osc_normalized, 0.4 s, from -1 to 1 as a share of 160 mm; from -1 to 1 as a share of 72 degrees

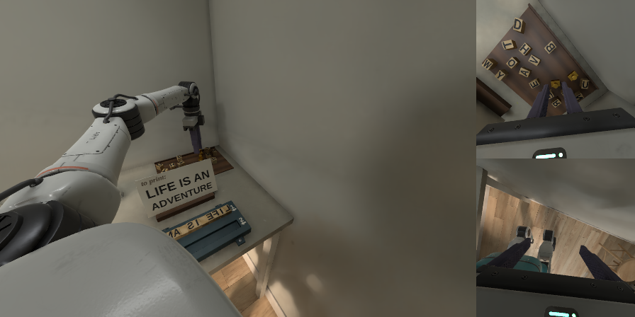R 272 -182 226, 0 0 -100, 0 -100 0, 128. L 455 659 77, 0 0 -100, 74 68 0, 33. Base. Head 45 34. Camera 132 63 456, 58 59 -56, 71 -70 0

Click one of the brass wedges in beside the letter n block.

[0.000, 0.000, 0.000, 0.000, 0.000, 0.000, -1.00, 0.002, -0.011, -0.094, 0.000, 0.000, -0.010, 0.49, 0.002, 0.000, 0.000, 0.000, 0.000]
